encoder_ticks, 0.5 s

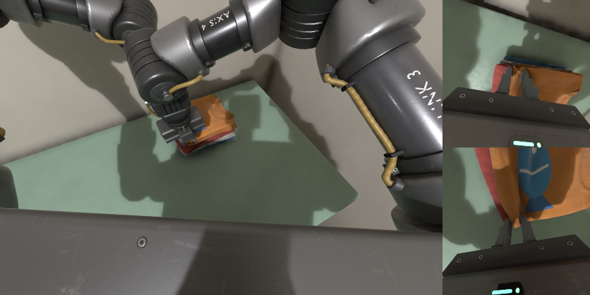R joints 112 -21 -106 95 -68 11 -4, 403 123 91, 14 0 -99, 51 -86 7, 20. L joints 113 24 -120 109 -64 5 23, 532 192 90, 14 1 -99, 51 -86 7, 20. Torso joints 630. Base. Camera 118 4 530, 51 3 -86, 5 -100 0
3326,1810,840,3132,1279,2177,2000,20,3336,2322,685,3290,1322,2110,2315,20,630,0,0,2048

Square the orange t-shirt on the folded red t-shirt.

3332,1816,859,3129,1282,2189,1999,20,3352,2320,686,3288,1302,2138,2311,20,630,0,0,2048
